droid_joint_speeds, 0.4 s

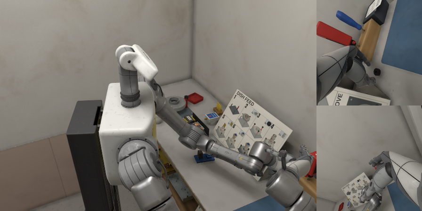R joints 29 42 -5 111 -97 57 -116, 578 -107 436, -7 97 -23, 99 4 -12, 104, tips 9 -10 133, 25 112 135, 7 113 135, -11 113 131. L joints 32 13 -40 84 -5 -75 28, 697 118 48, 9 33 -94, -97 25 0, 26, tips 14 -21 134, 17 -80 135, 7 -47 80, -11 -43 71. Torso joints 811. Base. Camera 145 -897 1165, 0 83 -55, 100 -3 -4

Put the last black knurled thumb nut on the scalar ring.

[0.00, 0.00, 0.00, 0.00, 0.00, 0.00, 0.00, 0.00, 0.000, 0.000, 0.000, 0.000, 0.000, 0.000, 0.000, 0.000, 0.000, 0.000, 0.000, 0.000, -0.03, -0.02, -0.03, -0.15, -0.05, 0.16, 0.05, 0.78, -0.001, -0.006, 0.000, 0.000, 0.004, 0.000, 0.000, 0.000, 0.000, 0.000, 0.000, 0.000, 0.000, 0.000, 0.000, 0.000]
